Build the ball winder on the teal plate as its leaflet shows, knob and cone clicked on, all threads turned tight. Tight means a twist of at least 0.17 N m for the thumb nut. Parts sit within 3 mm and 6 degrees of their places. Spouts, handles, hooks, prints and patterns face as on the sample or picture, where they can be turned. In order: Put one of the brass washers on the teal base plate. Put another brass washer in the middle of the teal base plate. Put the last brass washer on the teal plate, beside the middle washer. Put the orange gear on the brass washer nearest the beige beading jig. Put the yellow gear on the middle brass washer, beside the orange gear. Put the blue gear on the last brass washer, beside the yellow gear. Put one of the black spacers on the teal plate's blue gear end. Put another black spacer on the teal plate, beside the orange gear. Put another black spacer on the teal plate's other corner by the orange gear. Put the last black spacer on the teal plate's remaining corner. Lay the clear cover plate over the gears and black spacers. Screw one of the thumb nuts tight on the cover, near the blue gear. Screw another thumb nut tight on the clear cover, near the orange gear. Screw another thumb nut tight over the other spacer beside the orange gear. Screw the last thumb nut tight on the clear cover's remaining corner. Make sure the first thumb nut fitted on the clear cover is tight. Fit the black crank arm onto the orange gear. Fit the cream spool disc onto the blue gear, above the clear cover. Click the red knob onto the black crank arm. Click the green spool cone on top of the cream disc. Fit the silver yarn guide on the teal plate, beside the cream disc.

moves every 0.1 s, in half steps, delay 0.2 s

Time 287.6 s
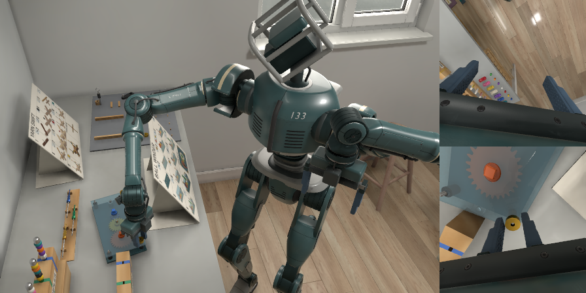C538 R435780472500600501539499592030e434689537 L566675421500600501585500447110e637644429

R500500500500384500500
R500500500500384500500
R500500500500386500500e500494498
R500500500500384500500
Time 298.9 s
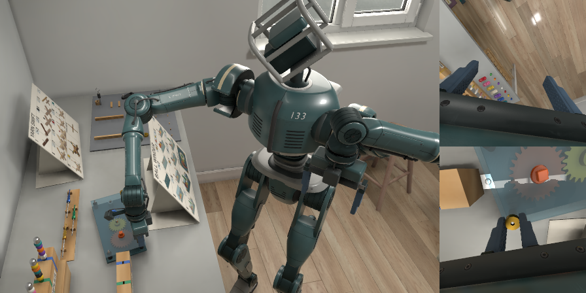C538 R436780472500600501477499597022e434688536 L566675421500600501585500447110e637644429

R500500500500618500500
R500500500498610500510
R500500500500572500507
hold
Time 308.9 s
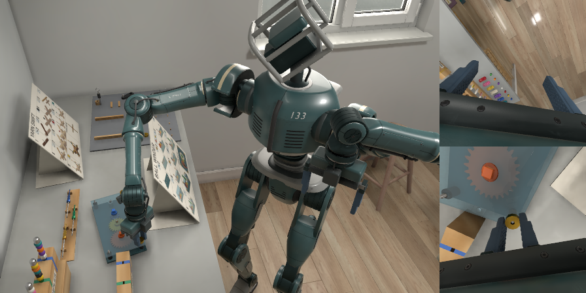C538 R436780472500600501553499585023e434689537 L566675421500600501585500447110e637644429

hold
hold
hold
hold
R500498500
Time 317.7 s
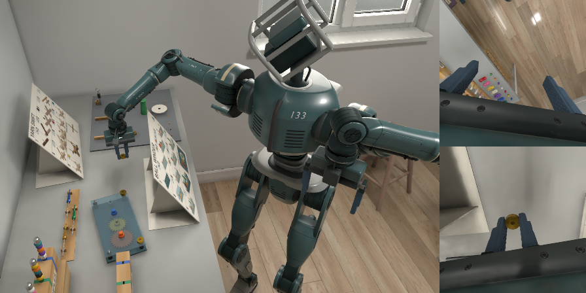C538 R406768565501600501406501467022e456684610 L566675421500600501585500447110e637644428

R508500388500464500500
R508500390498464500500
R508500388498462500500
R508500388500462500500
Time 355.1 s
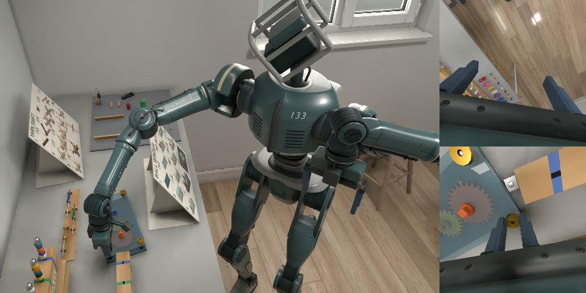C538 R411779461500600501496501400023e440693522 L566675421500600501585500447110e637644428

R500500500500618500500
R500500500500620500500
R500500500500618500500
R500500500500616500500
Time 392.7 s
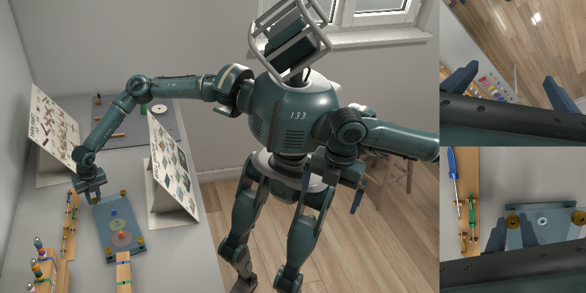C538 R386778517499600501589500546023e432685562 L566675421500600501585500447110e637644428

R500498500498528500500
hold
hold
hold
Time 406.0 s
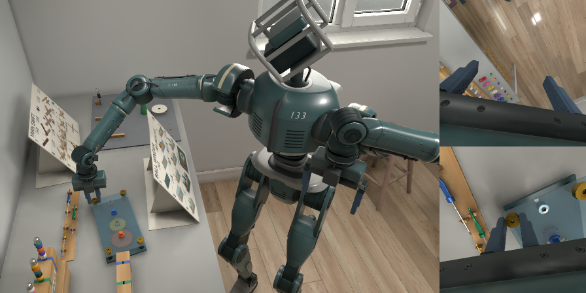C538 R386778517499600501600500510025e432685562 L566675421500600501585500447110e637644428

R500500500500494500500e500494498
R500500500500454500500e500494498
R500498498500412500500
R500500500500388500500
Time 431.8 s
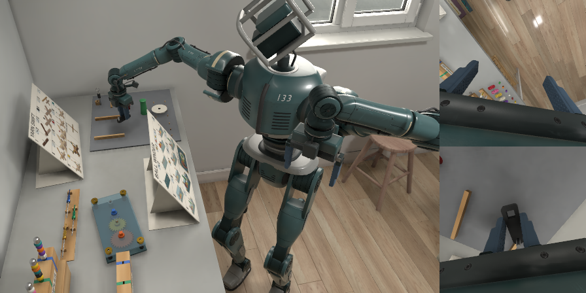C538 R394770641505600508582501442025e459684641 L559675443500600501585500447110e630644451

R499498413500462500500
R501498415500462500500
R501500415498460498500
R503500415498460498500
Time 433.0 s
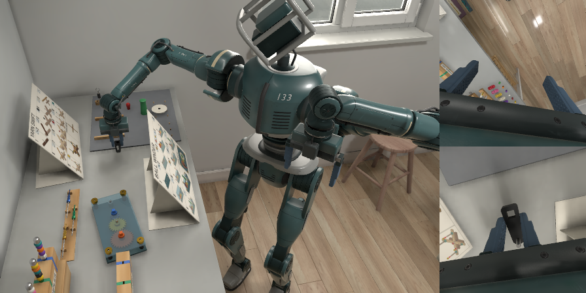C538 R396769587498600509597500522025e444681629 L559676444500600501585500447110e630643451

R520500416500462500500
R520498416500462500500
R520498416500462500500
R522498416500462500500
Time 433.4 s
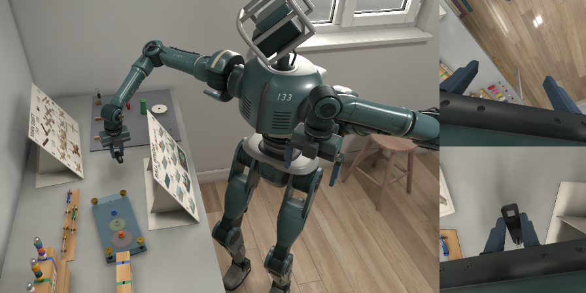C538 R399769569496600508587500549025e437680620 L559675444500600501585500447110e630643451

R522500416500460500500
R522500416500460500500
R520498416498462500500
R520498416498462498500
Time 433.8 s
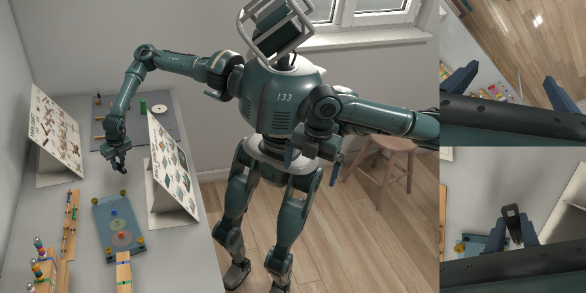C538 R403769552494600507570500571025e431679609 L559675444500600501585500447110e630643451

R522498416500462500500
R522500418500462500500
R522498418500462500500e485494427
R520498416500462500500e489492425
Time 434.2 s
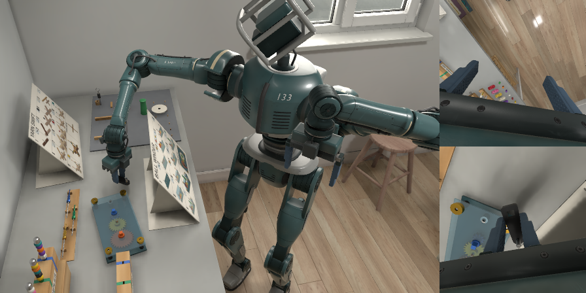C538 R407769534493600504548500588025e426678595 L559675444500600501585500447110e630643451

R522498414500462500500
R522498416500462500500
R522498416498460500500
R522500416498460500500
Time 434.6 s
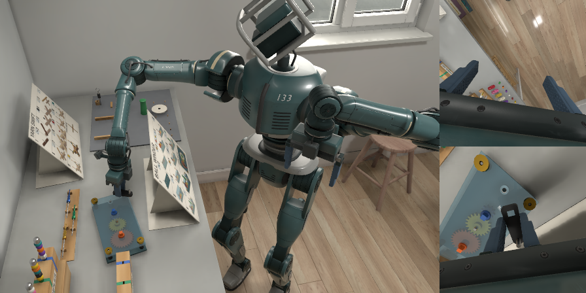C538 R412769516492600502522499598025e424678580 L559676444500600501585500447110e630644451

R522502416500462500500
R522502416500462500500
R522506418500462500500
R521510422498464500500
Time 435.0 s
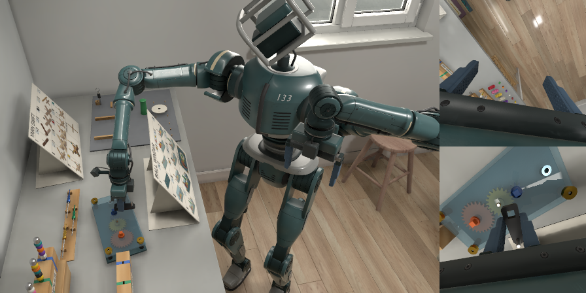C538 R416769498492600500493500600025e425679564 L559675444500600501585500447110e630644451

R515516439498472500500
R510522460500480500500
R505516479500490500500
hold
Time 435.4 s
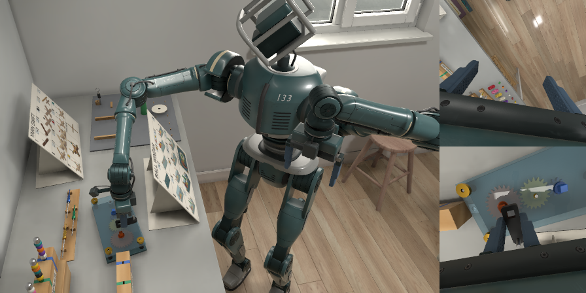C538 R420771483493600498469500595025e429682551 L559675443500600501585500447110e630644451

hold
hold
hold
hold
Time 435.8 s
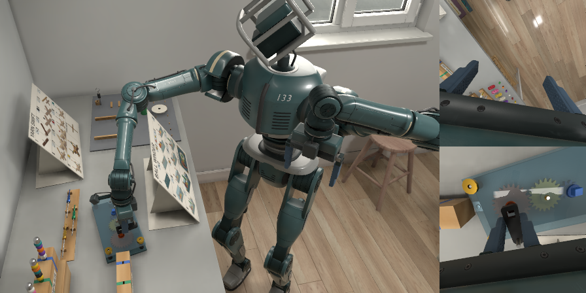C538 R421773480493600497464500593025e430684548 L559675444500600501585500447110e630644451

R498498502
hold
hold
hold
hold
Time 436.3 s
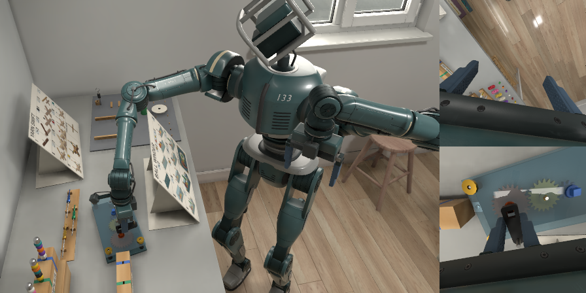C538 R420773480493600497465500593025e430684548 L559675444500600501585500447110e630644451

R500506498
R499510496500498500500
R499512496
R500510498
R500510500
R500512500
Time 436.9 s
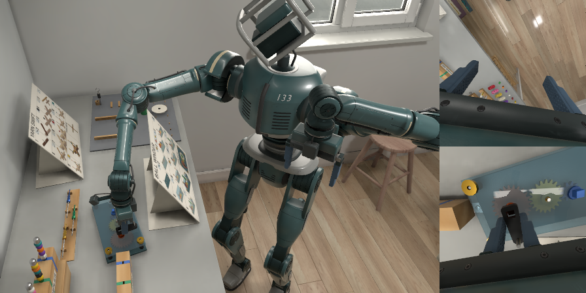C538 R420774480493600497464500593025e430685547 L559675444500600501585500447110e630644451

R500512500
R500512500
R500514502
R500516502
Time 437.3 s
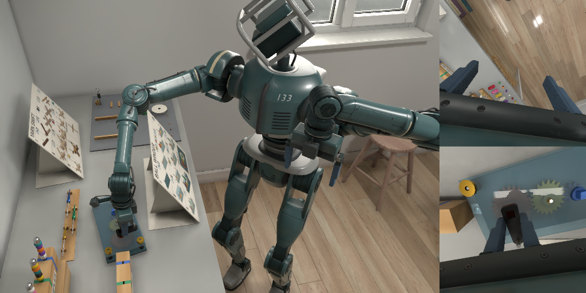C538 R420776480493600497464500593025e431686547 L559675444500600501585500447110e630644451

R500516500
hold
hold
hold
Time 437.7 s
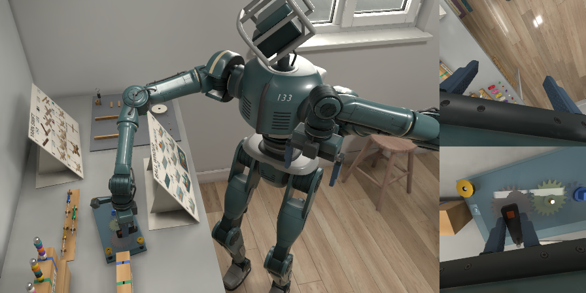C538 R420778480492600497464500593025e431687546 L559675444500600501585500447110e630644451

R500508502
R500512502
R500514502e503498491
R500514500e503500493
hold
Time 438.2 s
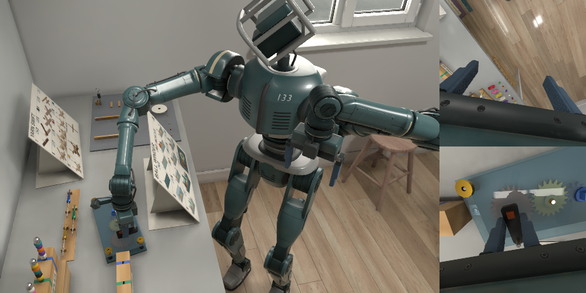C538 R420778480492600497464500593025e431687546 L559675444500600501585500447110e630644451

R500514500500500500500
hold
hold
R498510500
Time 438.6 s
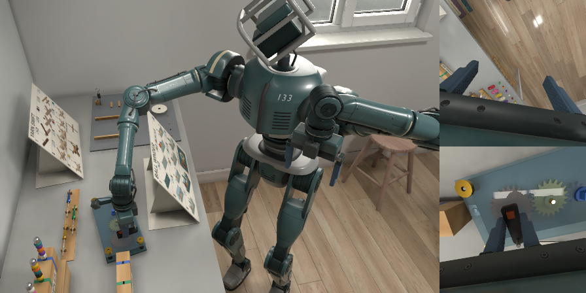C538 R420778480492600497464500593025e431687545 L559675444500600501585500447110e630644451

R498504502500500498510
R498504502500500498508
R500502500
hold
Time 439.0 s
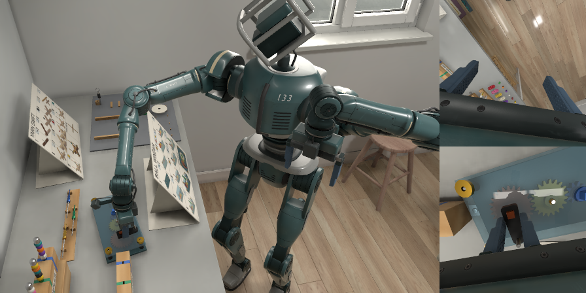C538 R420779480492600497464500593029e431687546 L559675444500600501585500447110e630644451

R500494500
R500474500
R499452506500500500540
R493442535500500500540
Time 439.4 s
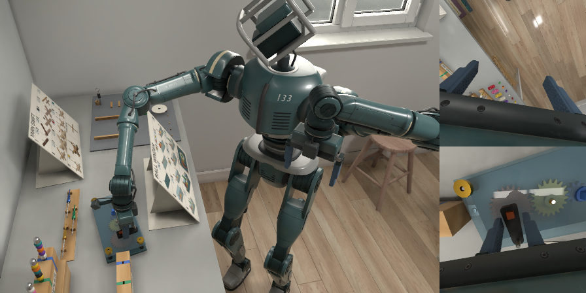C538 R420779480492600497464500593033e431687546 L559675444500600501585500447110e630644451

R484448571502500500540
R480466598502500500540
R480482608502500498540
R478492612502500498534
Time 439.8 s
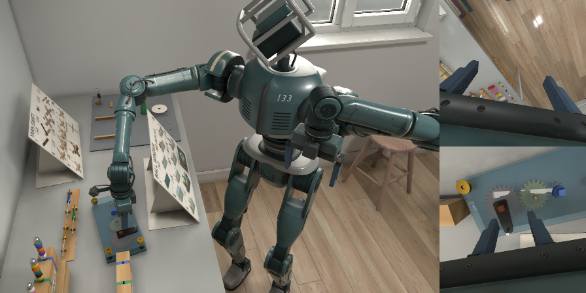C538 R419768487492600497464500593054e427680555 L559675443500600501585500447110e630644451

R476496613
R478498612
R478498612500500498500
R478498612
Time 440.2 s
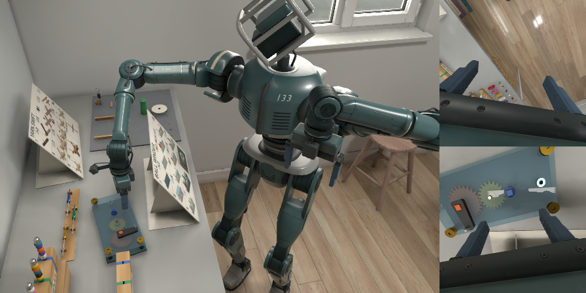C538 R415765510493600498464500593090e424677578 L559675444500600501585500447110e630644451

R478498612502500498500
R476498613
R476498611
R478498612502500498500
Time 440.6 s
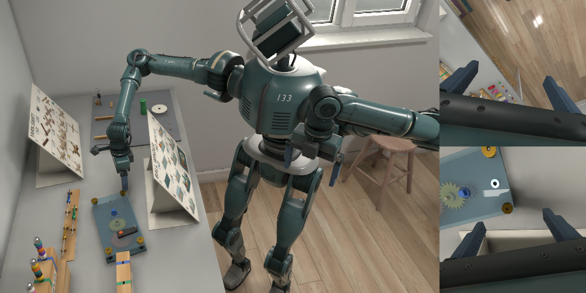C538 R411765534495600498464500593097e428678601 L559675444500600501585500447110e630644451

R478498612
R478498612e558512580
R480498612e559518572
R484500612502500500500e560514566
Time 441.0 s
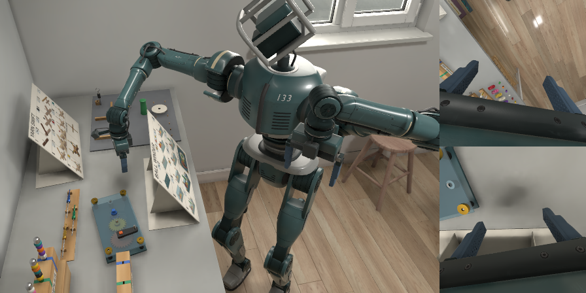C538 R406764557496600498464500593097e437680620 L559675444500600501585500447110e630644451

R487500613e564512561
R493498614502500498500e565510555
R499496615e564506549
R505498613e565500545
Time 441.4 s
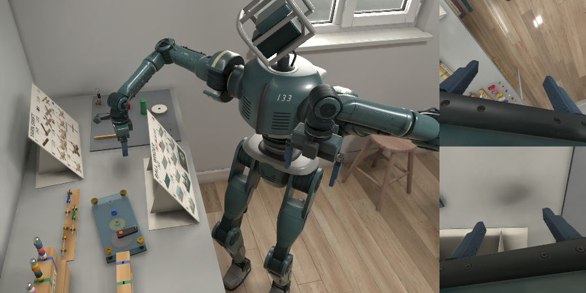C538 R403764581496600499464500593097e450683635 L559676444500600501585500447110e630644451

R511498614e564502539
R517498613502500500500e566502535
R521498614502500498500e565500531
R527498611e565498527
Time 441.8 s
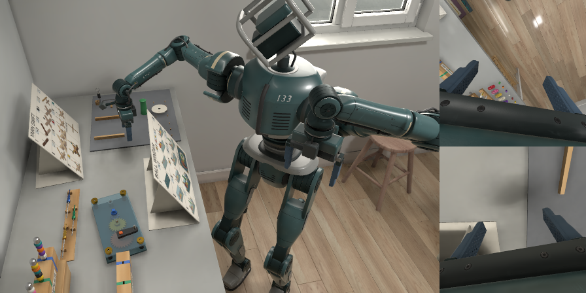C538 R404763605497600499464500593097e464684645 L559675444500600501585500447110e630644451

R530498609e562494523
R534498608502500500500e560492519
R535498610e557496516
R535498610502502498500e548498511
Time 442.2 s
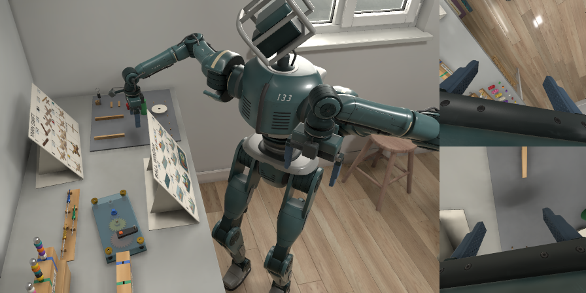C538 R410762628498600499463500593097e478683650 L559675444500600501585500447110e630644451

R533498610e542498508
R532502608e531502505
R534508608e525494504
R534516606502498498500e508490501
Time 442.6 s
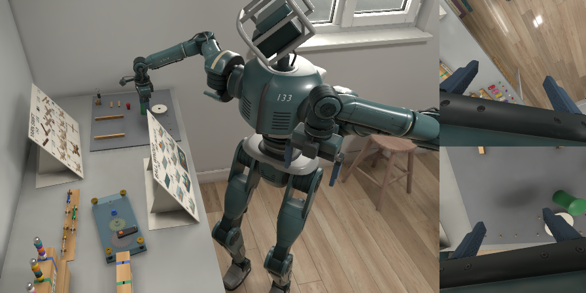C538 R418761651499600500464500593097e489683653 L559675444500600501585500447110e630644451

R531528602 Le500500500
R525548585
R520564566
R512560539502500500500
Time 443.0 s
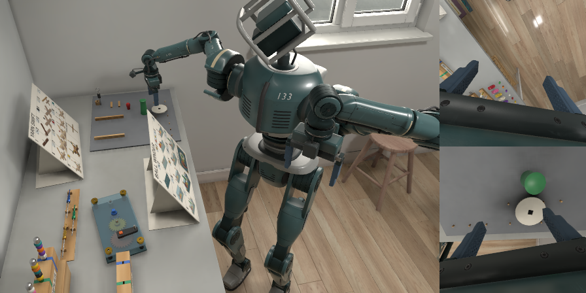C538 R425764673500600500464500593097e492683653 L559675443500600501585500447110e630643450

R504550516
R500528502
hold
hold
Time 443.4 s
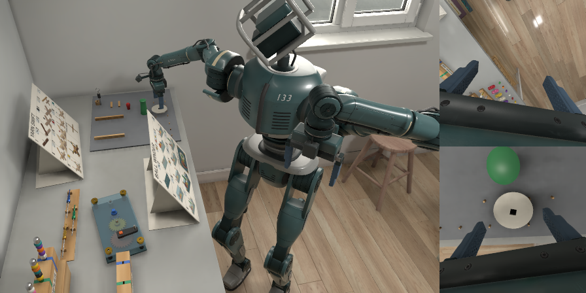C538 R429777683501600500464500593097e489691652 L559675444500600501585500447110e630644451

hold
R500510502
R500522502
R500528500
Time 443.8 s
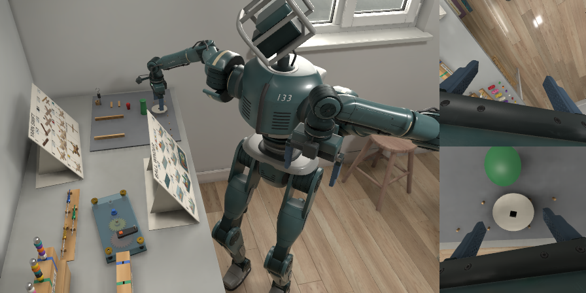C538 R429778683501600501464499593097e489692652 L559675444500600501585500447110e630644451

R500526500
R500522500
R498514500
R500508500
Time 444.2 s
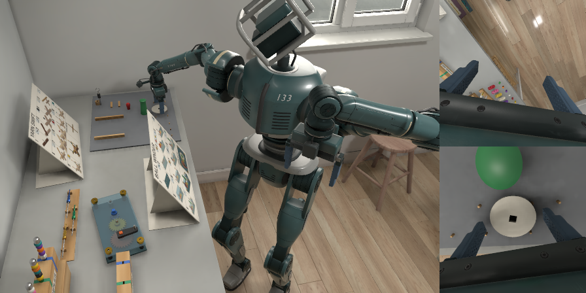C538 R429783683501600501464499593097e487695651 L559675444500600501585500447110e630644451

hold
hold
R500500500500500500460
R500500500500500500460
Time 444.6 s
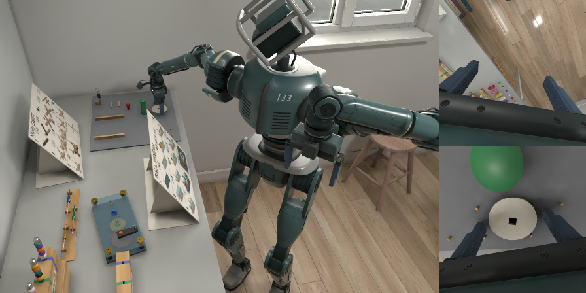C538 R429785683501600501463499593097e487696650 L559675444500600501585500447110e630644451

R500500500500500500460
R500500500500500500460
R500500500500500500490
R500500500500500500490
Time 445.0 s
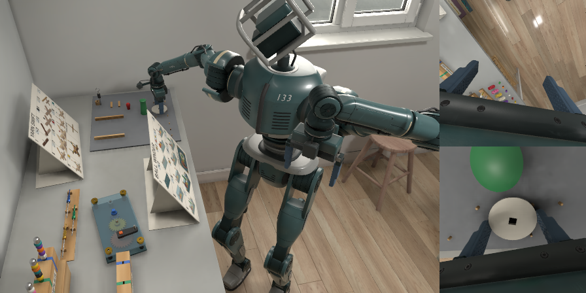C538 R429785683501600501463499593077e487696650 L559675444500600501585500447110e630644451

R500500500500500500490
R500500500500500500490
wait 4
R498468498
R497436496500498500500
R496410486500494500500
R494400471500494500500
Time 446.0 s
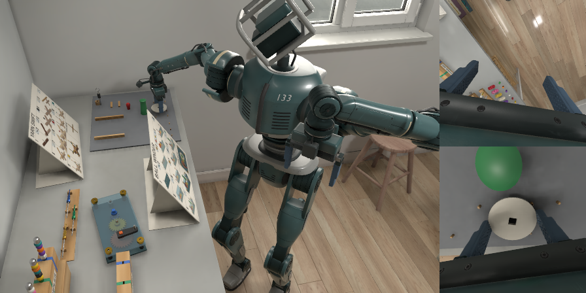C538 R428781683501600501463499593076e487695651 L559675444500600501585500447110e630644451

R484404450500494498500e519438507
R477420429500492498500e509452505
R473446411498492500500e496466501
R469468398498492500500e486476498
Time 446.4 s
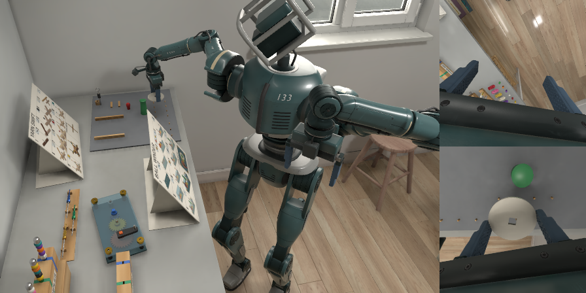C538 R426761675501600501459499591076e492681653 L559675444500600501585500447110e630644451

R466486392498494500500e473486496
R465502390500494500500e463494493
R465508390500494500500e454498491
R465508390500492500500e452502489
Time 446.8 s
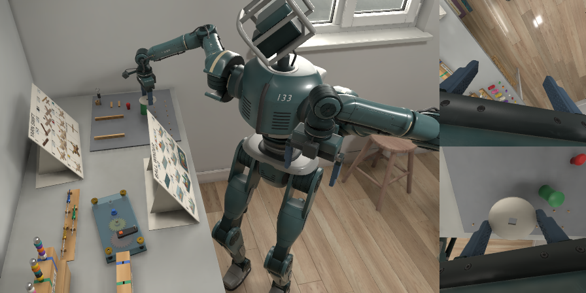C538 R419755654500600501455499589076e489675653 L559675444500600501585500447110e630644451

R465508390498492500500e445510486
R465510390498492500500e436508479
R467510390500494500500e436506477
R469510389500494500500e435508473
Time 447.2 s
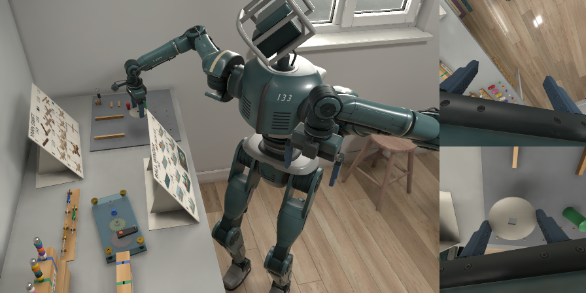C538 R411757631501600501450500587076e479676651 L559675444500600501585500447110e630644451

R471508389500492500500e432508468
R477510388500492500500e430506462
R481510386500492500500e433504455
R487510387498494500500e434506453
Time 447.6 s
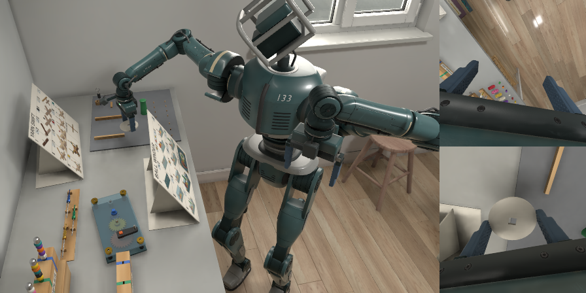C538 R404760608501600501445499584076e465677645 L559675444500600501585500447110e630644451

R491510386498494500500e438508449
R495508385500492500500
R499508385500492502500
R503510386500494500500
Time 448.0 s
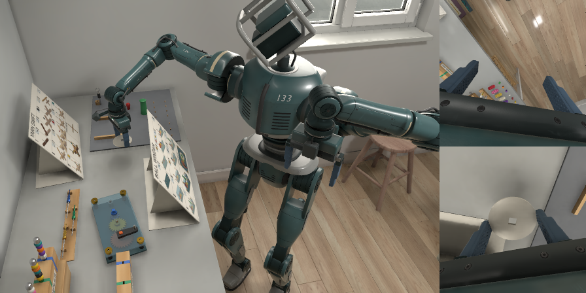C538 R402762584501600501441500581076e450679635 L559675444500600501585500447110e630644451

R507508386498494500500
R509508385498492500500
R511510385500492500500
R509510385500494500500
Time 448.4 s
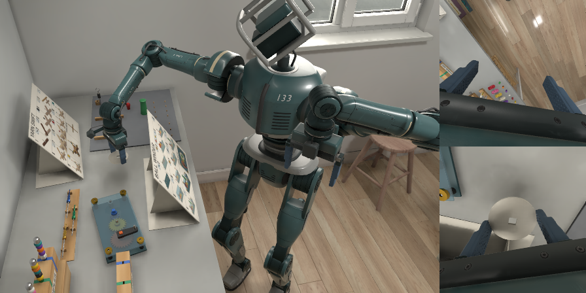C538 R402764560500600501437499578076e437679620 L559675444500600501585500447110e630644451

R509508385500494500500
R511508385498492500500e467502400
R511510385498492500500
R508510388498492502500
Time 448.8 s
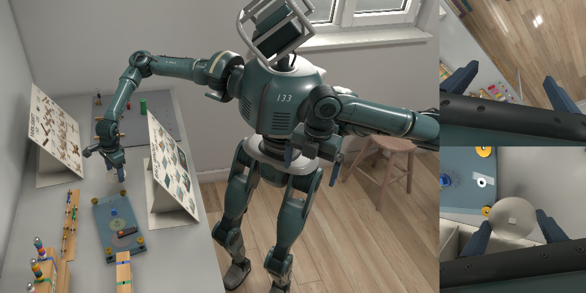C538 R404766536501600501434499575076e428681601 L559675444500600501585500447110e630644451

R510516393500494500500
R510520402500494500500
R508524428
R503524455498496502500
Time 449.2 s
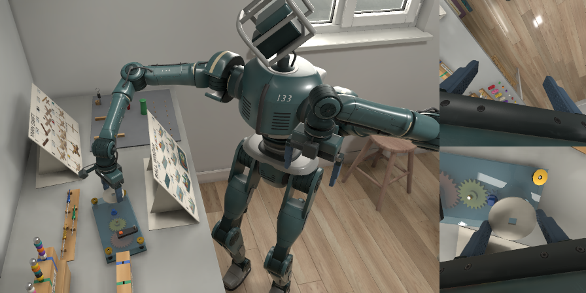C538 R406769513500600501430499571076e424682580 L559675444500600501585500447110e630644451

R501516480
hold
hold
hold
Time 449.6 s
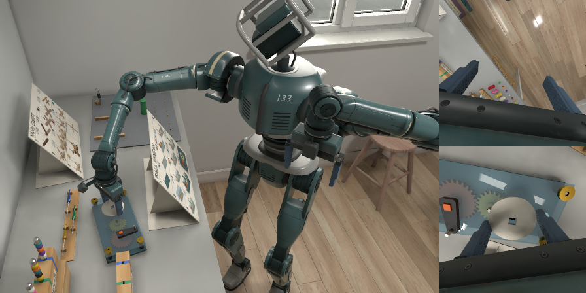C538 R406773504499600501428499570076e425686568 L559675444500600501585500447110e630644451

R500504502
R500508502
R500512502
R500512500
R500510500
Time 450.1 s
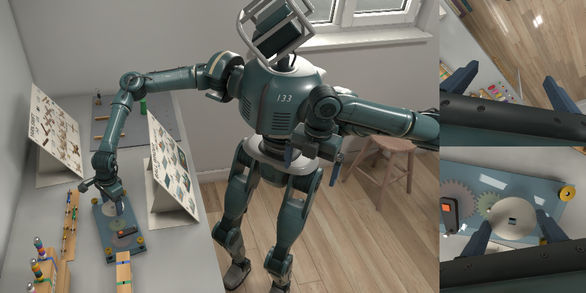C538 R406774504499600500428499570076e425686568 L559675444500600501585500447110e630644451

R500510498
R500510498
R500512500
R500510500
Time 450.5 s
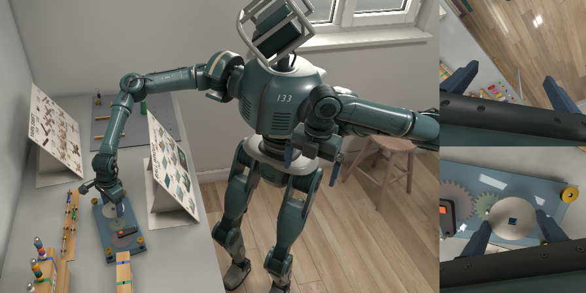C538 R406776504499600501428499570076e425687568 L559675444500600501585500447110e630644451

R500510500
R500510500
R500508500
hold
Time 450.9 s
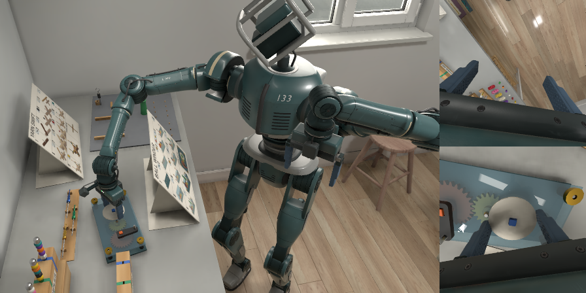C538 R406779504499600501428499569076e425688567 L559675444500600501585500447110e630644451

hold
R500502500500502498510
hold
R500502500500500500500
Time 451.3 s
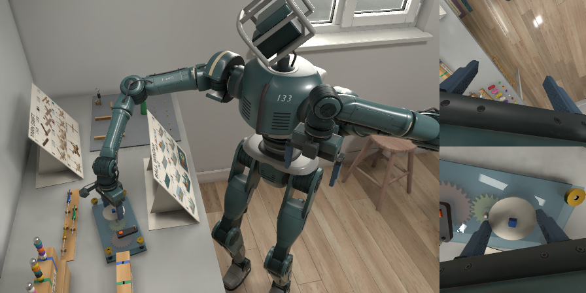C538 R406779504499600501428499570076e425689567 L559675444500600501585500447110e630644451

hold
R500498500
R500480500
R500458502
